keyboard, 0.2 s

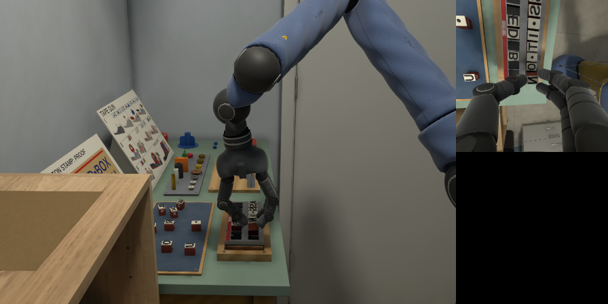R 49 428 896, 16 98 9, 99 -16 -5, 17, tips 0 -20 176, 15 20 178, -15 19 177. Base. Camera 523, 0 29 96, 100 1 0

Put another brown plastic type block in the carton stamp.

> f6 s1 e2 x15
